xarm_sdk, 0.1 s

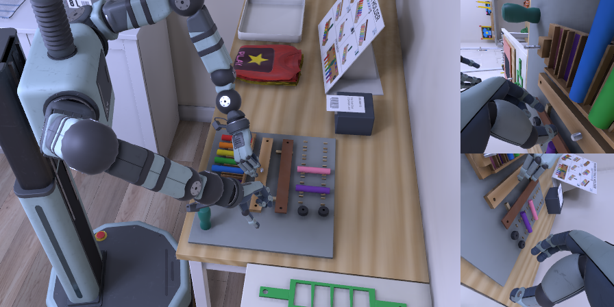R 482 -310 937, 46 -27 -85, 50 87 0, 51, tips 13 8 105, 20 71 105, 5 71 105, -8 34 56. L 498 -80 841, 55 -16 -82, 28 96 0, 12, tips 12 -22 105, 13 -57 105, 5 -36 62, -8 -34 55. Base. Camera 379 -1062 1908, 4 70 -71, 100 -9 -4
right.set_servo_cartesian([482.3, -309.7, 937.2, -179.8, 32.1, 150.1])
right.set_gripper_position(540)
right.move_thumb(12.7, 7.6, 104.8)
right.move_index(20.1, 71.4, 105.5)
right.move_middle(5.2, 71.4, 105.4)
right.move_ring(-8.5, 34.0, 55.7)
left.set_servo_cartesian([497.8, -80.4, 841.1, -180.0, 35.3, 163.7])
left.set_gripper_position(130)
left.move_thumb(12.1, -21.7, 104.6)
left.move_index(12.8, -56.8, 105.2)
left.move_middle(5.0, -36.5, 62.4)
left.move_ring(-8.5, -34.1, 55.5)
base.move(0.0, 0.0, 0.0)

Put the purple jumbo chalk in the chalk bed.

right.set_servo_cartesian([482.5, -310.0, 937.0, -179.8, 32.1, 150.1])
right.set_gripper_position(543)
right.move_thumb(12.9, 8.1, 105.0)
right.move_index(19.4, 71.9, 105.4)
right.move_middle(5.2, 71.4, 105.5)
right.move_ring(-8.4, 34.0, 55.0)
left.set_servo_cartesian([542.9, -98.8, 838.2, -180.0, 34.7, 164.7])
left.set_gripper_position(135)
left.move_thumb(12.2, -21.5, 104.6)
left.move_index(12.4, -57.0, 105.3)
left.move_middle(4.7, -36.5, 62.0)
left.move_ring(-8.5, -34.1, 55.6)
